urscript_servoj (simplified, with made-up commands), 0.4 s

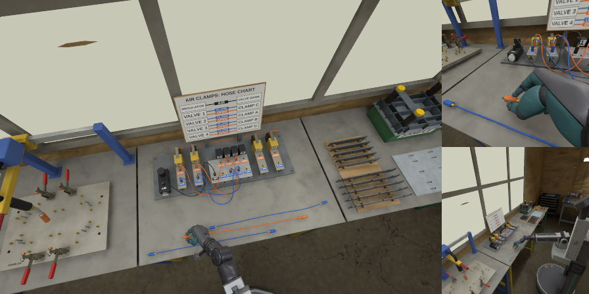R joints -14 78 16 41 -35 2, 635 260 44, 1 66 -75, 100 1 2, 0, tips 18 39 122, 16 63 122, 7 33 70, -8 29 65, -16 31 56. Torso joints 633. Base. Camera 493 103 1165, 47 -7 -88, -19 -98 -2
servoj([-0.2367, 1.3653, 0.016, 0.7228, -0.6049, 0.0340])
rq_move(255)
set_thumb([0.018, 0.039, 0.122])
set_index([0.016, 0.063, 0.122])
set_middle([0.007, 0.033, 0.070])
set_ring([-0.008, 0.029, 0.065])
set_little([-0.016, 0.031, 0.056])
set_torso([0.633])
set_base([0.000, 0.000, 0.0000])

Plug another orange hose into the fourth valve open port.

servoj([-0.1771, 1.5251, 0.018, 0.6224, -0.7559, -0.0992])
set_thumb([0.018, 0.045, 0.119])
set_index([0.016, 0.058, 0.121])
set_middle([0.007, 0.032, 0.073])
set_ring([-0.009, 0.029, 0.065])
set_little([-0.016, 0.031, 0.059])
set_base([0.000, 0.000, -0.0002])
